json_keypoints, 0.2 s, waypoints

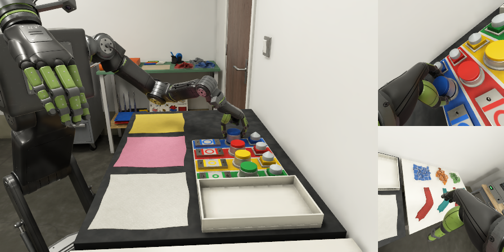R 528 -171 351, 0 0 -100, 100 0 0, 96, tips 15 -12 123, 21 106 124, 4 106 125, -13 107 122, -28 104 102. L 488 485 51, 1 2 -100, -74 -67 -2, 49, tips 15 -14 124, 24 -78 125, 6 -77 125, -10 -43 56, -22 -42 51. Base. Camera 978 -369 494, -60 70 -38, 77 64 -2
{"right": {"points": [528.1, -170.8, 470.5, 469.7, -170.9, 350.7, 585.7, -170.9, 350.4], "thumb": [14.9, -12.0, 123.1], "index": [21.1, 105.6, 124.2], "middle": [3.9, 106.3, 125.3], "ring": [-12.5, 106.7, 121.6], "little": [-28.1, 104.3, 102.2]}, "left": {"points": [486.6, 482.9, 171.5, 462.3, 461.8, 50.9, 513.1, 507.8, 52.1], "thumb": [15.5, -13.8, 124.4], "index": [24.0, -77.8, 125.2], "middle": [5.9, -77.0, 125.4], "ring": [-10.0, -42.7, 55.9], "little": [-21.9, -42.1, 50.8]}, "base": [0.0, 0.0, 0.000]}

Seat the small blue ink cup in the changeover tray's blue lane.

{"right": {"points": [527.7, -170.8, 470.6, 469.6, -170.8, 350.7, 585.6, -170.8, 350.5]}, "left": {"points": [486.7, 482.6, 168.9, 467.8, 466.4, 48.5, 507.8, 502.6, 49.4], "thumb": [16.9, -36.9, 120.4], "index": [22.7, -65.5, 123.3], "middle": [6.4, -65.9, 122.1], "ring": [-10.1, -43.0, 55.8], "little": [-21.6, -42.1, 50.7]}}
